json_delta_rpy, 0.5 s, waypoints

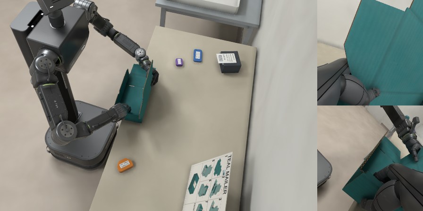R 391 -103 835, 0 -5 -100, -11 99 -5, 10, tips 13 28 104, 20 49 104, 3 50 105, -10 50 100, -22 51 91. L 480 125 881, 17 -93 -34, -97 -11 -19, 0, tips 18 -34 102, 18 -43 106, 3 -41 104, -10 -40 103, -23 -40 91. Base. Camera 794 -928 2373, -13 52 -84, 95 32 6

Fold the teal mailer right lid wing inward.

{"right": {"position": {"x": 0.4, "y": -0.4, "z": 52.4}, "grip": 0.35, "thumb": {"thumb_x": -0.6, "thumb_y": -9.0, "thumb_z": 1.2}, "index": {"index_x": -1.1, "index_y": 10.8, "index_z": 1.1}, "middle": {"middle_x": 0.0, "middle_y": 10.2, "middle_z": 1.0}, "ring": {"ring_x": 0.0, "ring_y": 10.5, "ring_z": 1.5}, "little": {"little_x": -1.0, "little_y": 11.8, "little_z": 0.1}}, "left": {"position": {"x": -0.8, "y": -1.9, "z": -3.4}, "rotation": {"roll": -0.2, "pitch": 0.3, "yaw": -0.2}, "thumb": {"thumb_x": -1.1, "thumb_y": -25.1, "thumb_z": -14.0}, "index": {"index_x": -3.0, "index_y": 22.1, "index_z": -11.0}, "middle": {"middle_x": 2.3, "middle_y": 10.9, "middle_z": -6.9}, "ring": {"ring_x": 0.2, "ring_y": 4.2, "ring_z": -2.0}, "little": {"little_x": 0.1, "little_y": 0.1, "little_z": -0.1}}, "base": {"forward": -0.1, "left": -0.1, "turn_left": 0.0}}
